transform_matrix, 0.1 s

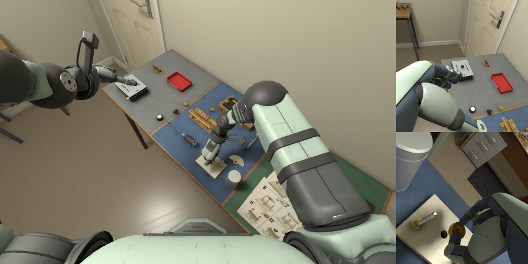R 417 -61 49, 3 -10 -99, -72 69 -9, 8, tips 15 24 91, 15 53 92, 6 38 53, -9 36 47. L 485 199 433, 51 -58 -63, -62 -76 19, 81, tips 13 10 103, 18 -89 104, 3 -89 105, -11 -90 102. Base. Head 0 58. Camera 124 2 747, 53 0 -85, 0 -100 0
right matrix: -0.697 -0.716 0.033 0.417 -0.715 0.692 -0.100 -0.061 0.049 -0.093 -0.994 0.049; gripper: 0.008; thumb: 0.015 0.024 0.091; index: 0.015 0.053 0.092; middle: 0.006 0.038 0.053; ring: -0.009 0.036 0.047
left matrix: 0.592 -0.622 0.512 0.485 -0.294 -0.758 -0.582 0.199 0.750 0.194 -0.632 0.433; gripper: 0.081; thumb: 0.013 0.010 0.103; index: 0.018 -0.089 0.104; middle: 0.003 -0.089 0.105; ring: -0.011 -0.090 0.102
base: 0.000 0.000 0.000
head: 0.001 1.013

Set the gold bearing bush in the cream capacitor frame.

right matrix: -0.697 -0.716 0.032 0.417 -0.715 0.691 -0.105 -0.060 0.053 -0.096 -0.994 0.047; gripper: 0.000; thumb: 0.015 0.029 0.089; index: 0.016 0.047 0.089; middle: 0.006 0.038 0.052; ring: -0.009 0.035 0.048
left matrix: 0.593 -0.622 0.512 0.485 -0.295 -0.759 -0.581 0.199 0.749 0.194 -0.633 0.433
head: -0.002 1.011
